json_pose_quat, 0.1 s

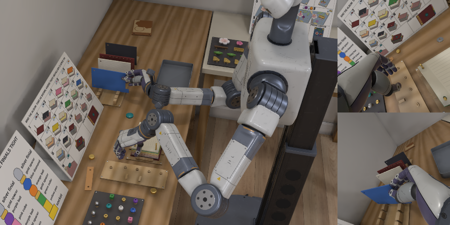R 617 -207 111, 96 -11 -27, -10 -99 3, 0, tips 16 41 124, 22 54 125, 5 54 125, -13 53 122, -27 51 109. L 498 201 95, 0 0 -100, -100 0 0, 31, tips 15 -24 125, 21 -70 126, 4 -70 126, -12 -70 122, -28 -72 110. Base. Camera 230 1342 1325, 9 -75 -66, -98 -17 6
{"right": {"position": [0.617, -0.207, 0.111], "rotation": [0.043, 0.797, -0.031, 0.601], "gripper": 0.000, "thumb": [0.016, 0.041, 0.124], "index": [0.022, 0.054, 0.125], "middle": [0.005, 0.054, 0.125], "ring": [-0.013, 0.053, 0.122], "little": [-0.027, 0.051, 0.109]}, "left": {"position": [0.498, 0.201, 0.095], "rotation": [0.000, 0.707, -0.707, 0.000], "gripper": 0.031, "thumb": [0.015, -0.024, 0.125], "index": [0.021, -0.070, 0.126], "middle": [0.004, -0.070, 0.126], "ring": [-0.012, -0.070, 0.122], "little": [-0.028, -0.072, 0.110]}, "base": [0.000, 0.000, 0.000]}

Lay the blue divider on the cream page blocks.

{"right": {"position": [0.604, -0.207, 0.171], "rotation": [0.041, 0.797, -0.033, 0.601], "thumb": [0.017, 0.061, 0.115], "index": [0.021, 0.043, 0.121], "middle": [0.005, 0.048, 0.123], "ring": [-0.012, 0.049, 0.120], "little": [-0.027, 0.052, 0.109]}, "left": {"index": [0.021, -0.069, 0.126], "little": [-0.027, -0.072, 0.110]}}
